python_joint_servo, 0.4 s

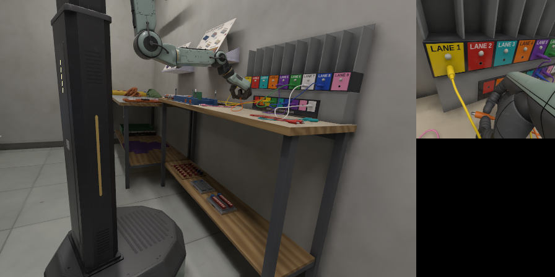R joints 14 0 95 -9 -50 56, 626 -124 903, 42 27 -87, 54 -84 0, 0, tips 22 41 129, 25 66 131, 8 53 78, -13 49 71. Torso joints 791. Base. Camera -310 -827 934, 69 69 -23, 72 -69 7
arm.servo_j([0.244, -0.001, 1.663, -0.160, -0.872, 0.985])
arm.gripper.move(0.000)
arm.move_thumb(0.022, 0.041, 0.129)
arm.move_index(0.025, 0.066, 0.131)
arm.move_middle(0.008, 0.053, 0.078)
arm.move_ring(-0.013, 0.049, 0.071)
torso.move(0.791)
base.move(0.000, 0.000, 0.000)

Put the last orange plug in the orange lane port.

arm.servo_j([0.190, 0.003, 1.754, -0.424, -1.057, 1.350])
arm.move_thumb(0.023, 0.050, 0.125)
arm.move_index(0.026, 0.058, 0.126)
arm.move_middle(0.008, 0.054, 0.077)
arm.move_ring(-0.013, 0.052, 0.067)
